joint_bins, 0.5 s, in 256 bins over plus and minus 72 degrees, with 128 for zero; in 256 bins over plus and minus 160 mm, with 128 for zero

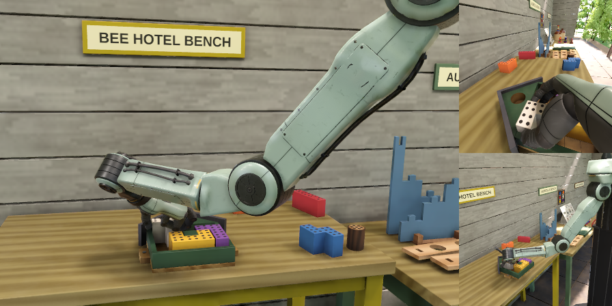R joints 21 32 60 -50 -99 145, 571 -400 65, 21 -56 -80, -93 -36 0, 64, tips 21 14 149, 31 98 150, 9 98 150, -14 51 67. Torso joints 707. Base. Camera 283 715 460, 11 -98 -18, -99 -11 2

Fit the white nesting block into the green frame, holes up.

128 127 130 128 128 127 179 127 121 128 128 135 128 128 135 128 128 127 135 128 128 128 128
